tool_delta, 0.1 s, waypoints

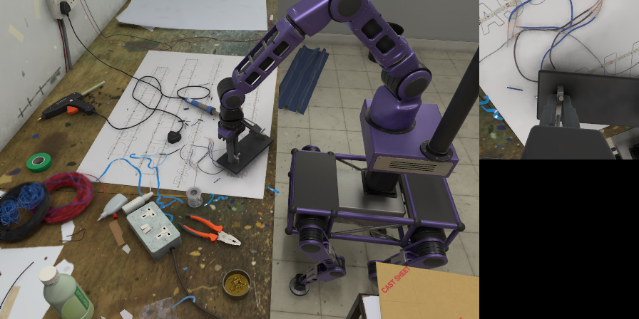R -23 815 799, 1 100 0, 63 0 77, 8. Camera 860, 0 72 70, 100 0 0

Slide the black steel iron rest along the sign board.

R513501502499501509493
